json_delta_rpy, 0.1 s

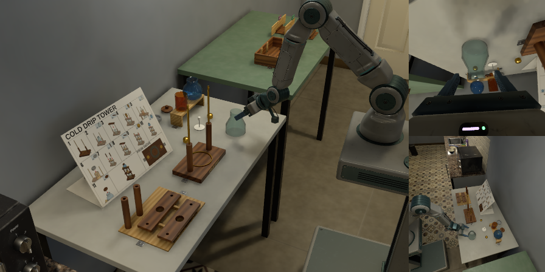R 605 -77 120, 68 -24 -70, 34 94 0, 82. Base. Camera 90 1550 1167, 33 -76 -56, -92 -39 -1

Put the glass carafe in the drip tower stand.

{"arm": {"position": {"x": 6.2, "y": -2.7, "z": -5.3}}}
